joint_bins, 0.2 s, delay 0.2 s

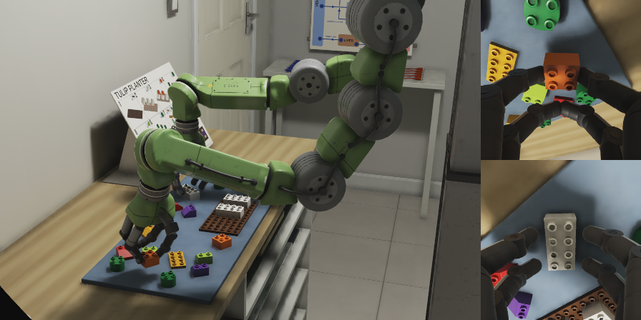R joints -10 10 52 27 145 109 -78, 574 -107 45, 0 0 -100, -60 -80 0, 42, tips 18 -29 146, 18 29 147, -18 29 147, -18 -29 147. L joints 23 4 17 89 152 126 -12, 514 309 69, 24 -20 -95, 63 78 0, 25, tips 19 20 146, 18 -20 147, -18 -4 141, -18 5 142. Torso joints 723. Base. Camera -14 1462 724, 26 -90 -34, -96 -28 1

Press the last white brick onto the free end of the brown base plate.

128 129 126 128 129 126 129 60 128 128 128 128 127 127 128 126 127 128 130 127 128 128 128 128 128 128 128 20 128 128 128 128 128 128 128 128 128 128 128 128 128 128 128 128
